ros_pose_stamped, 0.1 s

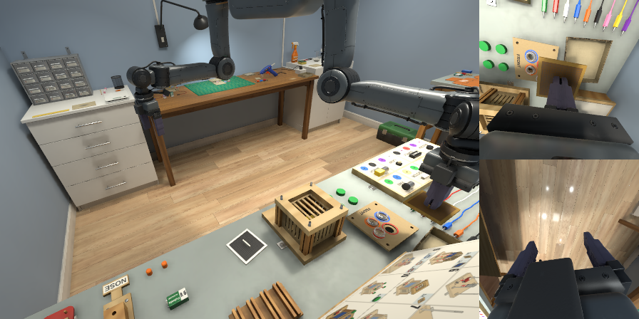R 393 -314 173, 0 0 -100, 0 -100 0, 94. L 210 608 159, 1 0 -100, 34 94 0, 3. Base. Camera 804 535 565, -62 -57 -54, -65 76 -5
right_pose: {position: {x: 0.3925, y: -0.3142, z: 0.1735}, orientation: {x: 1.000, y: 0.000, z: 0.000, w: 0.000}}
right_gripper: {position: 0.0940}
left_pose: {position: {x: 0.2100, y: 0.6075, z: 0.1589}, orientation: {x: 0.175, y: 0.985, z: -0.001, w: 0.003}}
left_gripper: {position: 0.0026}
base: {forward: 0.0000, left: 0.0000, turn_left: 0.000}

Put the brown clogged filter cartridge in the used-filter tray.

right_pose: {position: {x: 0.3926, y: -0.3138, z: 0.1736}, orientation: {x: 1.000, y: 0.000, z: 0.000, w: 0.000}}
left_pose: {position: {x: 0.2143, y: 0.6448, z: 0.1465}, orientation: {x: 0.161, y: 0.987, z: -0.002, w: 0.003}}
left_gripper: {position: 0.0000}
